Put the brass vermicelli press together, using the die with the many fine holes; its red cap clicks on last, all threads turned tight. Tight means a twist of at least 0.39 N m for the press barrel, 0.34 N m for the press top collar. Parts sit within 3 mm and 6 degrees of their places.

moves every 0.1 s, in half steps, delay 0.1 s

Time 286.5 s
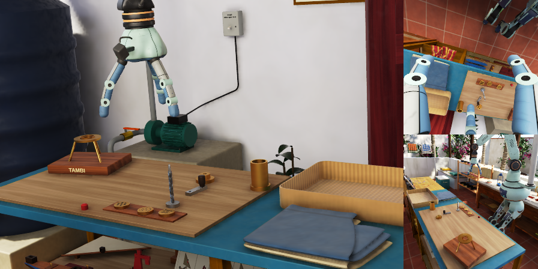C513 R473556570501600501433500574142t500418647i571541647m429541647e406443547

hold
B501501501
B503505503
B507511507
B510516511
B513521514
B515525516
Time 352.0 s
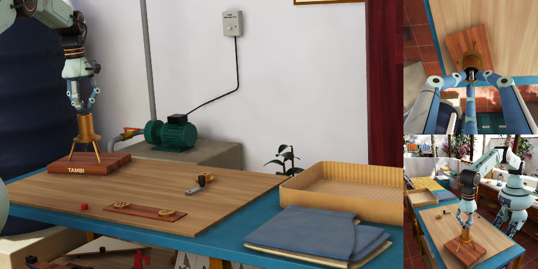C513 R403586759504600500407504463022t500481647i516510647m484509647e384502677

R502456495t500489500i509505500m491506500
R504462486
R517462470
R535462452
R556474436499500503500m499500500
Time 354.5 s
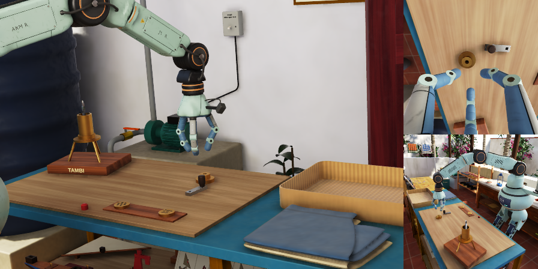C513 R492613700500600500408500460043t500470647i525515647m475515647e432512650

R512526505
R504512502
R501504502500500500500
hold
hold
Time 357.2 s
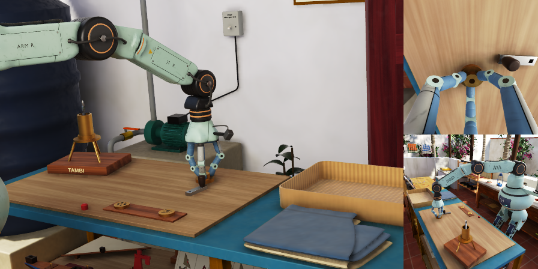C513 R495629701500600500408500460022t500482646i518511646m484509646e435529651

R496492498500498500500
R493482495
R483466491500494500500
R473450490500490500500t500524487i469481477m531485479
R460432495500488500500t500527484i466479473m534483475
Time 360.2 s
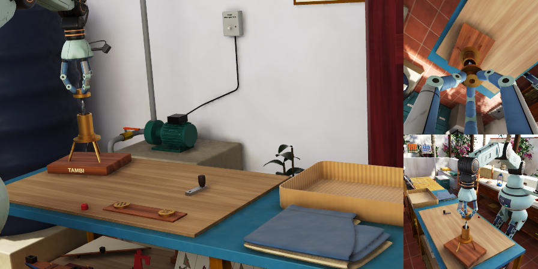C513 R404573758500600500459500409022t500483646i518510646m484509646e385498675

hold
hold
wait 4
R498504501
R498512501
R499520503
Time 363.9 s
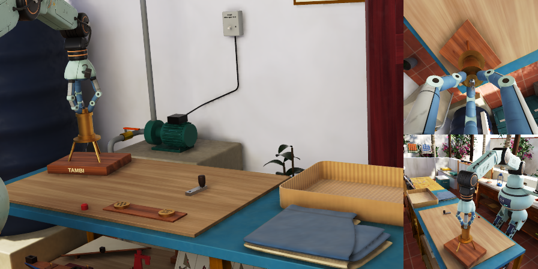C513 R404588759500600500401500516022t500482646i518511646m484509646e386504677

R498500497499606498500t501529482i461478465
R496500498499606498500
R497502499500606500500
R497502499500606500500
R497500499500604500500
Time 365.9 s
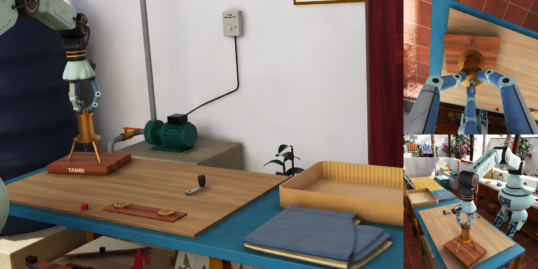C513 R403589759500600501560501420022t500483646i518510646m485510646e385503677

R502502499499580498500t500508497i488493494m512495495
R502502499500560500500t500499500i501500500m499500500
R502502499500534500500t500497500i502501500m498501500
Rt500496500i503502500m496502500
hold
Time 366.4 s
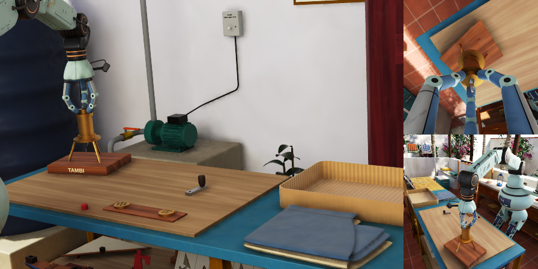C513 R403588759500600501498501400027t500480646i520511646m483511646e385504677

Rt500498500
R500502500500496500500t500493500i505503500m494504500
R500502500500476500500t500483500i513508500m485508500
R500502500498450501500t500481500i515509500m484509500
R497502499498424501500t500490500i509506500m487507500
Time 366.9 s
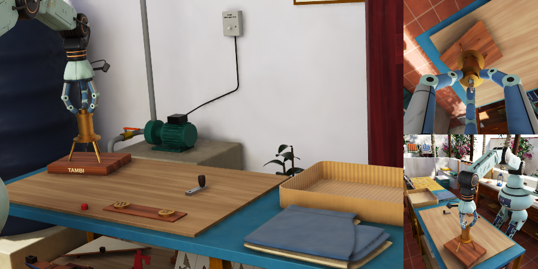C513 R403589759500600500505500400042t500471646i526515646m476514646e385504677

R499500498501406502500t500499500i501501500m497502500
R499498498501398502500t500503501i497499501m502499501
R499500498500396500500
R500500500500396500500i498499500
R502500499498396501500
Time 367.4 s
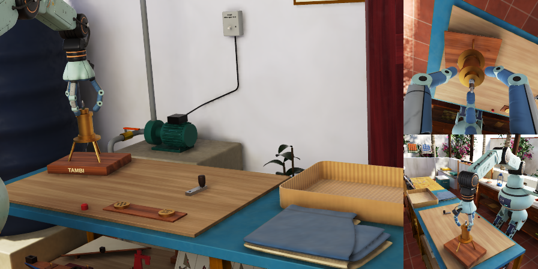C513 R403589758500600500579500439060t500463647i533519647m467519647e385503677

R501500497498396501500
R501500497501396502500
R500500500501396502500
R502500499498394501500
R501500502498396501500
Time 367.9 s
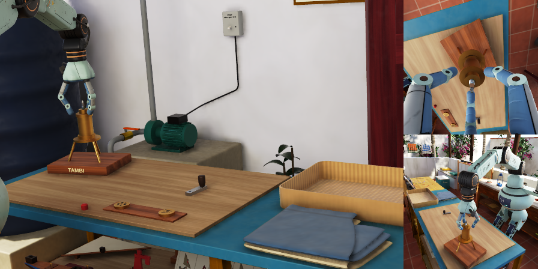C513 R403589758500600500595500532058t500463647i531519646m468519647e385503676

R501502502501396502500
R502504499501396502500
R502504499500396500500
R500504500500396500500
R500504500498396501500
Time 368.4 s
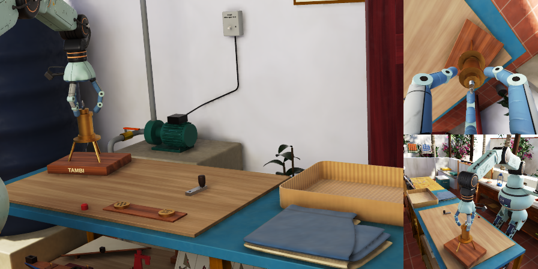C513 R404589758500600500526500597058t500463647i531519646m468519647e386503677

R501502502498396501500
R501504502500396500500
R500504500501396502500
R500502500501398502500
R500502500500396500500
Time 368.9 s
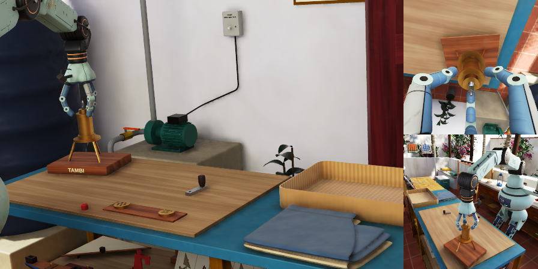C513 R404590758500600500434500575058t500463647i531519646m468519647e386504677

R500504500500396500500
R498504501500394500500
R498504501500396500500
R500502500500396500500
R500502500498396501500
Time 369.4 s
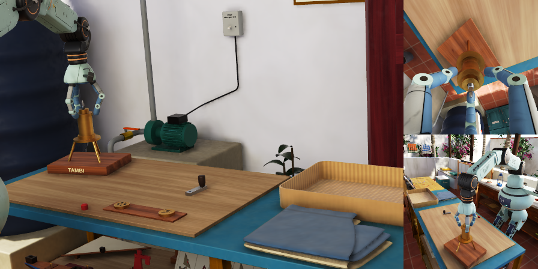C513 R404591759500600500400500497058t500463647i531519646m468519647e386504677

R500502500498396501500
R500502500501398502500t500505500i496497500m505497500
R500500500501420502500
R500498500500446500500t500506500m505497500
R500500500500470500500t500501500i496498501m505497500
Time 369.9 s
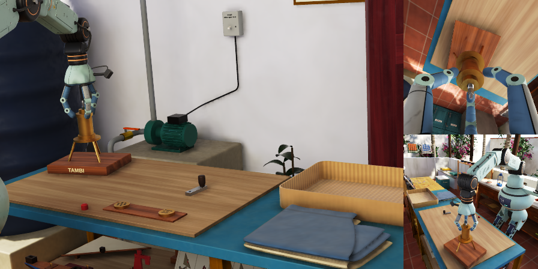C513 R404592758500600500449500414051t500466647i529517646m471517647e386505677

Ri496498500m501500499
Rt500508498i492496498m509495497
Rt500523491i477486488m525486487
R498500501500504500500t500534483i464479476m539478475
R498500501500524500500t500536480i461477471m541476470
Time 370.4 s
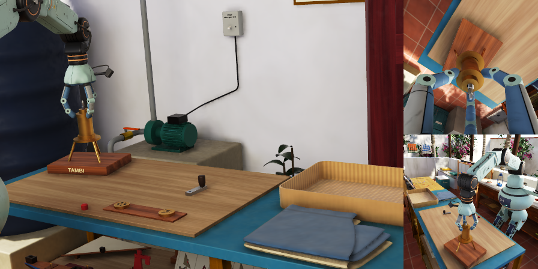C513 R404592758500600500461500408046t500468647i526515646m473516646e386505677

R498500501500548500500t500535481i461478472m540475471
R499500498500574500500
R499500498499594498500t500534482i460479472m538473472
R499502498499602498500
R499502498502604499500
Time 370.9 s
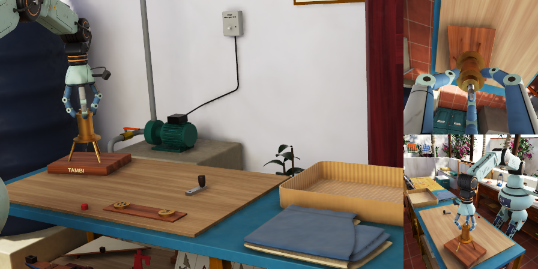C513 R404592759500600500426500432045t500470646i526514646m475517646e386505677

R500502500502602499500
R500504500499604498500
R500504500497604499500
R500504500500602500500m538472472
R500506500500604500500
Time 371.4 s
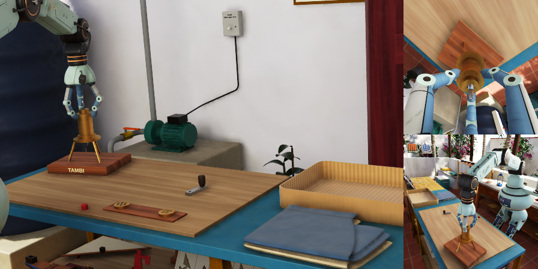C513 R404592759500600500405500533045t500470646i526515646m474517646e386506677

R500506500499602498500
R500506500499602498500
R500506500500604500500
R502506499500604500500
R502506499499604498500
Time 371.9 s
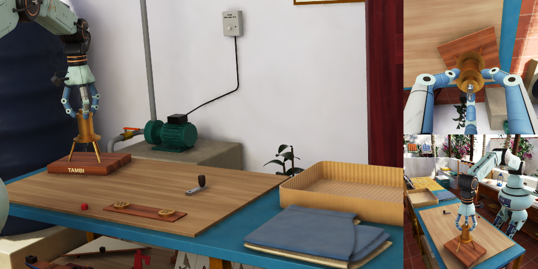C513 R403592759500600500464500593045t500470646i525515645m473516646e386505677

R501506497499604498500
R501506497500604500500
R501506497500604500500
R501506497498602501500
R501506497498602501500
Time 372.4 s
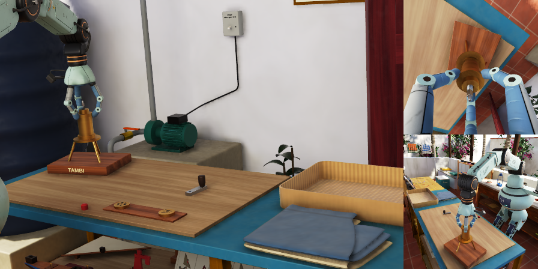C513 R404592759501600501566499575045t500470646i525515645m473516646e385505677

R501506497500604500500
R500506496500604500500
R498506497500604500500
R499506498499604498500
R498506497499600498500
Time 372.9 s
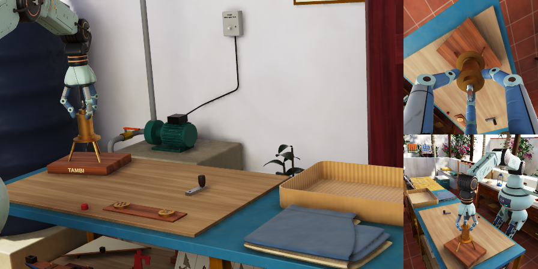C513 R404592759500600500599500489045t500470646i525515645m474516646e386505677

R498506497500580500500i461479473m538471471
R499506498500560500500
R499504498500534500500i458482473m535469472
hold
R500506500i456485472m533467472
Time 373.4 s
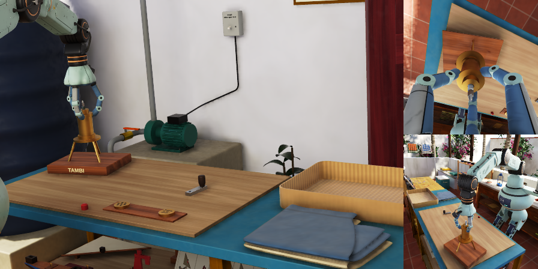C513 R404592758500600500573500431045t500470646i529511645m477519646e386505677

hold
R500506500498504501500m533466471
R500508500498514501500
R500508500500522500500i455486472m533467472
R500510500500518500500
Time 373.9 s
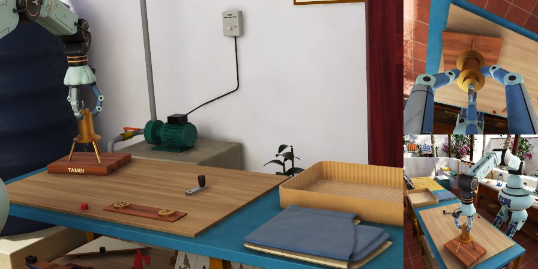C513 R404593758500600500570500429045t500470646i529511645m477518646e386506677

Ri453489472m532465472
hold
Ri452490472m530463472
R503508501t500526488i460489479m528471478
R503504501500504500500t500509497i486496496m510490496
R501502502500500500500t500499500i501500500m499500500
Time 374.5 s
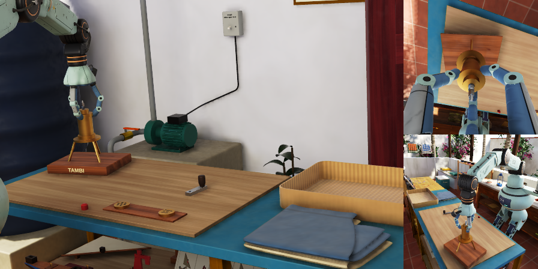C513 R403593758500600500566500425045t500470646i531510645m478519645e386505677

R501502502t500497500i502502500m497501500
Rt500496500i503503500m495501500
hold
Rt500498500i501501500
Ri499502500m496500500
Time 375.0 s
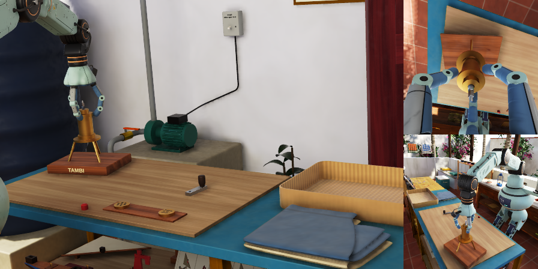C513 R404593759500600500566500425054t500465646i535512646m474521646e386505677

Rt500499501i498504501m495499501
R500498500t500498501i498504501m495498501
R500490500i499504501
R500480500t500499500
R500464500m499499500
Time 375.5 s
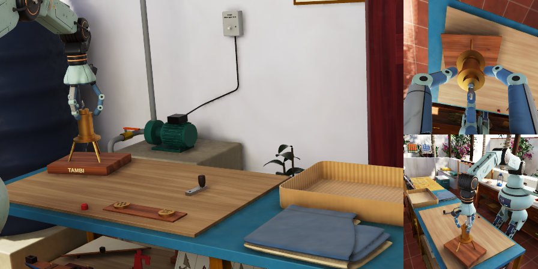C513 R404592758500600500566500425058t500463647i533517647m469520647e386505677

R500450500t500507500i494497500m505496500
R501450497500498500500t500512500i489494500m510493500
R500458496500496500500t500512500i489494500m510494500
R499458487498492501500t500505499i493497498m506496498
R501450477498486501500t500516494i480489491m520489491
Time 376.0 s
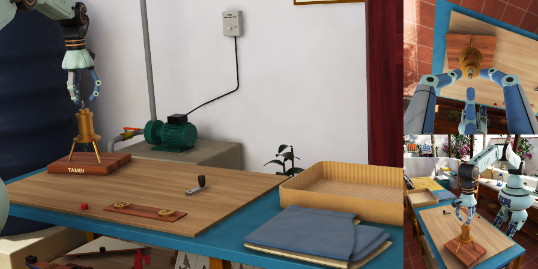C513 R403579758500600500568500427037t500474647i523513647m477513647e385499675

R510442465500480500500t500506498i492496497m507496497
R521436451500474500500t500513495i484491492m516491493
R539440439500472500500t500493504i509505505m492505505
R555450430498470501500t500492503
R566468426498468501500
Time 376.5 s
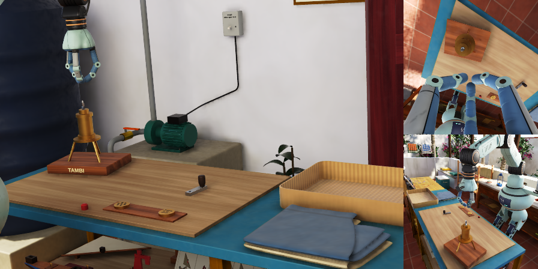C513 R410564745500600501582500443015t500482645i512507643m488507643e387480665

R574484428498468501500t500497501
R581500429500468500500
R582510430500468500500
R582518433497468499500m499500500
R584524437497468499500
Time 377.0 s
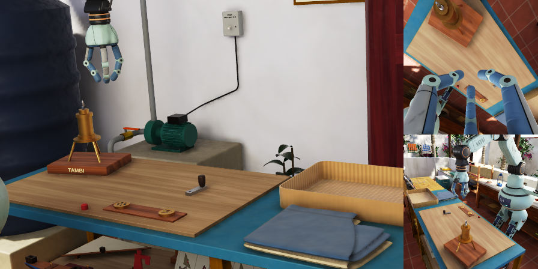C513 R431562725500600501596500471031t500477647i520512647m480512647e395469653

R585530438500468500500
R582534442500470500500
R580538443500470500500
R582542442500468500500
R581544445499468498500
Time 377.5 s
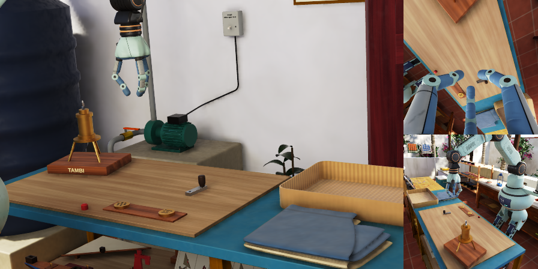C513 R451570710499600500600501497031t500477647i520512647m480512647e406470647

R578548447499468498500
R577552449500468500500
R577558449500468500500
R572562452500468500500
R570568453500468500500
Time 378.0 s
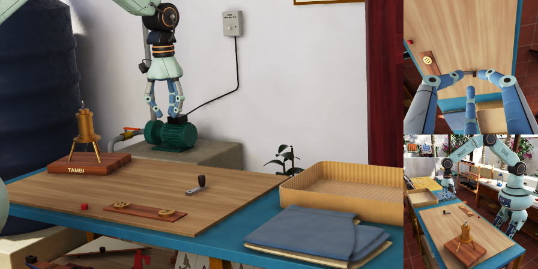C513 R475586695500600500595500530031t500477647i520512647m480512647e419478645

R566574458500468500500
R557578463501470497500
R545578470501472497500
R531572478500476500500
R520562486500480500500
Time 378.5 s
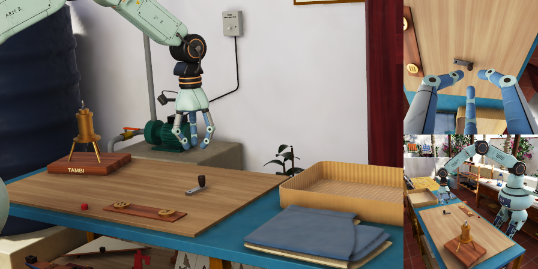C513 R491606684500600500583500556031t500477647i520512647m480512647e431494643

R510550494501484497500
R503534498501490497500
R500520500500494500500
R500510500
hold
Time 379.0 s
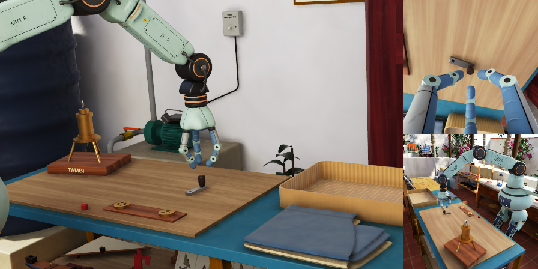C513 R493616683500600500576500565031t500477647i520512647m480512647e435503643

hold
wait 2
R500506500
R499514498
R499526498
R499536498
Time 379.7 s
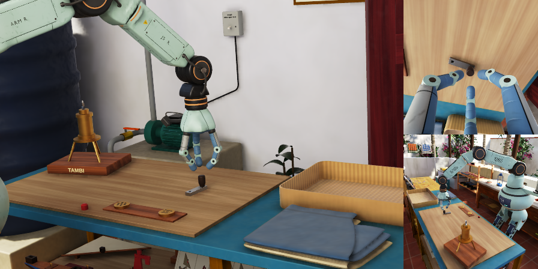C513 R493618683500600500576500565031t500477647i520512647m480512647e435504644

R500540500
R500538500t500505500i495497500m504498500
R500530500
R500520500t500505500i495497500m504497500
Rt500505500i495497500m505497500
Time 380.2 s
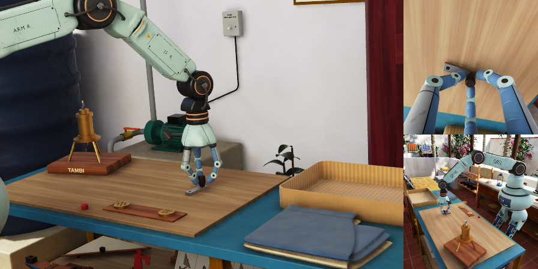C513 R493628683500600500576500565023t500481647i517510647m482510647e437511645

R500502500t500505500i495497500m505497500
Rt500505500i495497500m505498500
Rt500504498i494496497m506497497
Rt500513493i483490489m517490490
Rt500521487i474485480m526485481
Rt500523486i472484478m528484479
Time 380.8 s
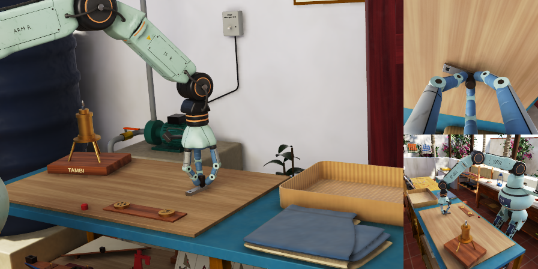C513 R493628683500600500576500565015t500485647i513507648m486508647e437512645

hold
R500498500
R500494500500502500500t500521487
R500486500500506500500
R497472502500510500500
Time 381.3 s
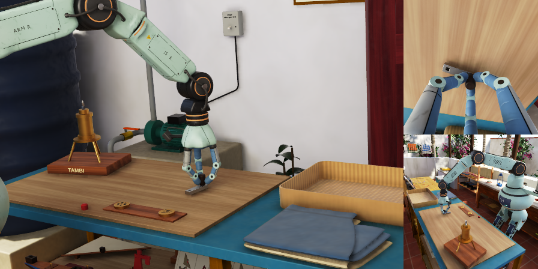C513 R493628683500600500577500564013t500486646i512507646m487508646e437511645

R493460504500516500500
R489448509500522500500
R481436515500528500500
R469426527500534500500
R456422536500540500500
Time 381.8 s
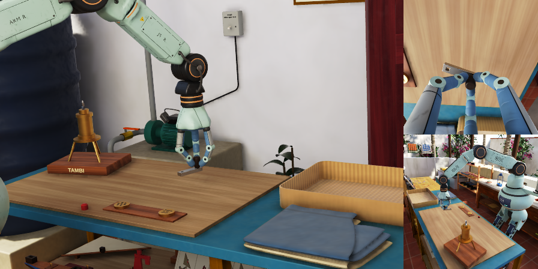C513 R489614685500600500588500547013t500486646i512507646m487508646e434501644

R447426544498542501500
R442430547498542501500
R436436550500542500500
R434440554500542500500
R430444558498542501500
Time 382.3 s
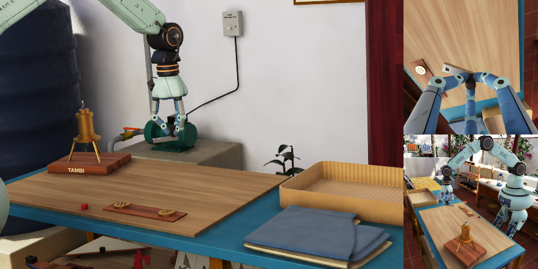C513 R476597697501600500599499513013t500486646i512507646m487508646e422486647

R428448559500544500500
R430454558500544500500
R427456558500542500500
R426458560500542500500
R426460560501542502500
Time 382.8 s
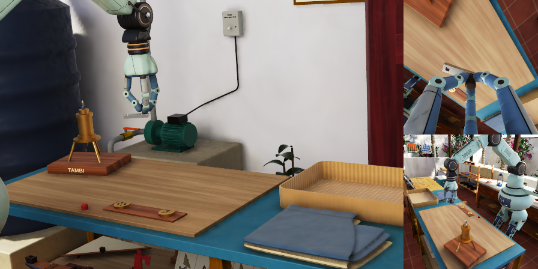C513 R454581714501600500595499469013t500486646i512507646m487508646e410478652

R424464561501544502500
R424466561500542500500
R424468564500542500500
R423472562500542500500
R424476561500542500500
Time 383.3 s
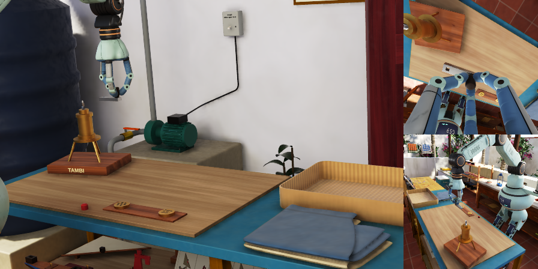C513 R433572731500600500575500434013t500486646i512507646m487508646e399477658

R424480561500542500500
R432488555500536500500
R442496547500530500500
R456508536500524500500t500521488m528483479
R468514525503520501500
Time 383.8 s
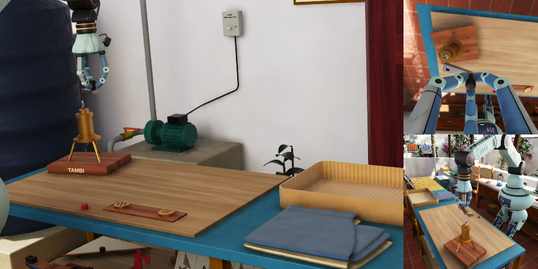C513 R414568746500600499549499413013t500486646i512507646m487508646e390482665

R483516514503514501500
R494514506
R498510501500502500500
R500502500
hold
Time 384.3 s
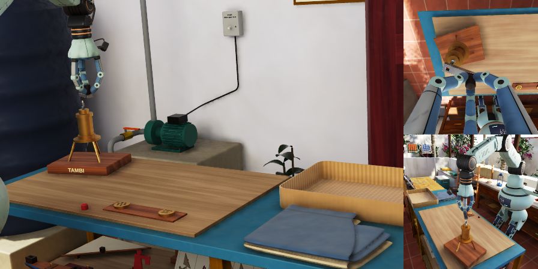C513 R411572748500600500541500409013t500486646i512507646m487507646e388486668

hold
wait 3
R502504499500498500500
R502510499500496500500
R503516501500494500500
R501518502500494500500
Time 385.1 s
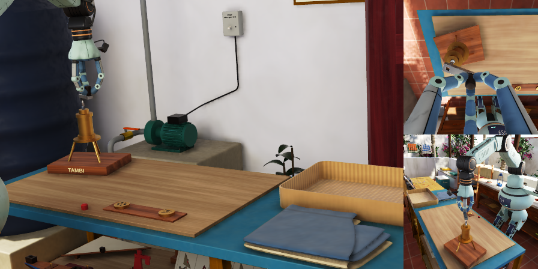C513 R411573748500600500543500410013t500486646i512507646m487507646e389486668

R500518500i474483479m528483478
R500516500
R500514500
R500512500
R500512500
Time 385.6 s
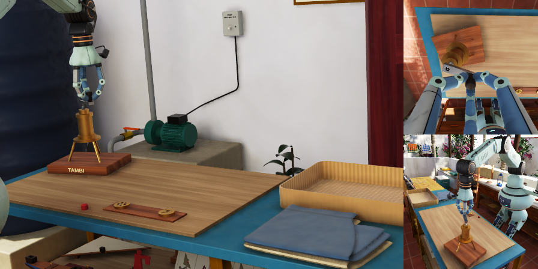C513 R411578749500600500545500411013t500486646i512507646m487507646e389488669

R500514500
hold
hold
hold
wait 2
R500498500
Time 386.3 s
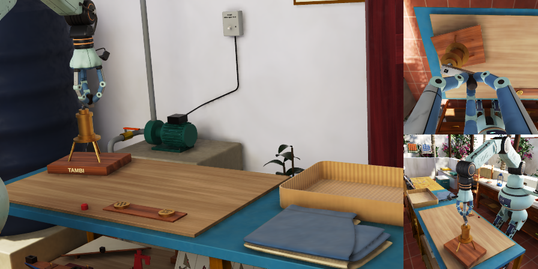C513 R411579749500600501545501411013t500487645i512507646m487508646e389489669

R500492500
R497488499
R497488499
R498492501
hold
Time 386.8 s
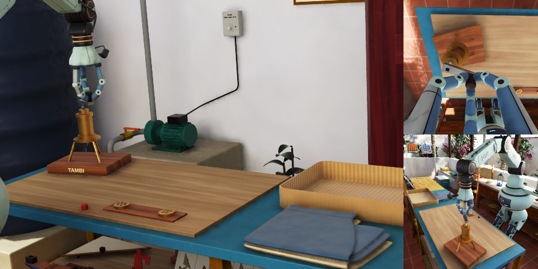C513 R411577748500600500545500411013t500486646i512507646m487508646e389488669

hold
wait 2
R500502500
R502504499
R501508497
R499510498
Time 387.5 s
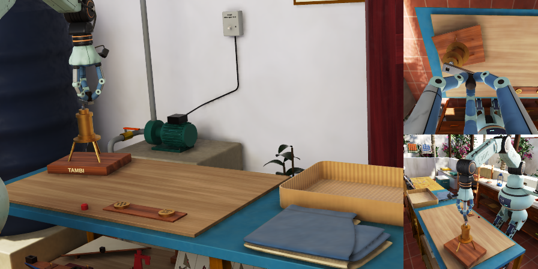C513 R411577749500600500545500411013t500486646i512507646m487508646e389488669

R498510501
R500510500
hold
hold
hold
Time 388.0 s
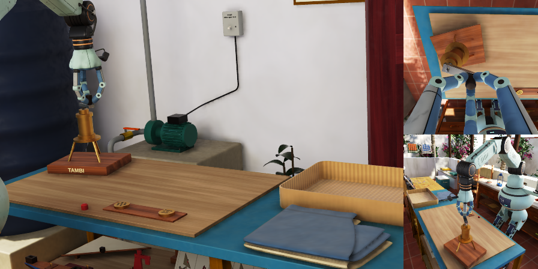C513 R411580748500600500545500411013t500486646i512507646m487507646e389489670

hold
hold
R501500502500496500500
R502500503500492500500
R505500504500488500500i473484479
R507500505500482500500
